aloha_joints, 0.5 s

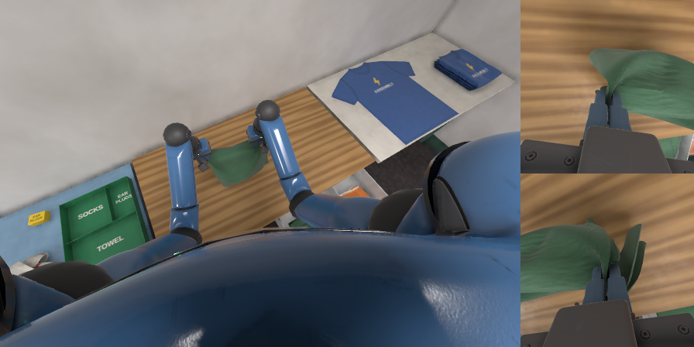R joints -12 17 103 7 -109 10, 542 -87 421, 16 16 -97, 11 -98 -14, 8. L joints -8 12 111 8 -110 19, 517 125 420, 20 -15 -97, 12 -98 18, 7. Torso joints 819. Base. Camera 92 -12 1083, 42 -9 -90, -20 -98 0
[-0.142, 0.201, 1.944, 0.133, -1.920, 0.339, 0.07, -0.217, 0.302, 1.806, 0.126, -1.907, 0.168, 0.08, 0.819, 0.000, 0.000, 0.000]

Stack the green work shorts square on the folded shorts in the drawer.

[-0.170, 0.209, 1.978, 0.142, -1.942, 0.282, 0.06, -0.203, 0.235, 1.948, 0.103, -1.947, 0.241, 0.04, 0.819, 0.000, 0.000, 0.000]
